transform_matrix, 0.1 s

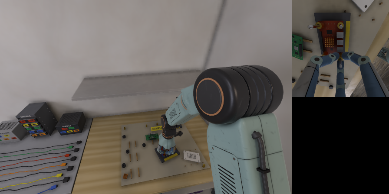R 412 20 84, 0 0 -100, -96 27 0, 8, tips 0 -11 146, 10 6 146, -10 6 146. Base. Camera 57 195 734, 81 -14 -57, -17 -99 0
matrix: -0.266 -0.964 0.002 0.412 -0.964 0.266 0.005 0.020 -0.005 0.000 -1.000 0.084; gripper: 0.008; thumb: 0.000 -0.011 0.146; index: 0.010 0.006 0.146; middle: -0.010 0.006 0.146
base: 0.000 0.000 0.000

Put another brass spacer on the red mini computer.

matrix: -0.267 -0.964 0.004 0.412 -0.964 0.267 0.005 0.020 -0.006 -0.003 -1.000 0.076; gripper: 0.000; thumb: 0.000 -0.006 0.143; index: 0.005 0.003 0.144; middle: -0.005 0.003 0.144
